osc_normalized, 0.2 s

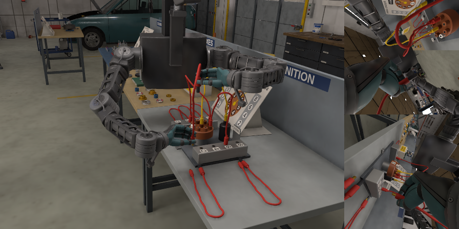R 522 6 959, -1 97 -23, -99 2 12, 9, tips 15 37 124, 21 62 125, 4 59 125, -12 55 122. L 440 41 1175, -32 -94 -14, 95 -32 0, 8, tips 16 -37 123, 22 -60 125, 4 -60 125, -12 -55 121. Base. Camera 1521 -225 1500, -91 14 -39, 14 99 2

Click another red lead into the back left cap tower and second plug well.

[0.000, 0.000, 0.000, 0.000, 0.000, 0.000, 1.00, 0.000, 0.000, 0.000, 0.000, 0.000, 0.000, 0.000, 0.000, 0.000, 0.000, 0.000, 0.000, 0.000, 0.000, 0.000, 0.000, 0.000, 0.000, 1.00, 0.000, 0.000, 0.000, 0.000, 0.000, 0.000, 0.000, 0.000, 0.000, 0.000, 0.000, 0.000, 0.000, 0.000, 0.000]
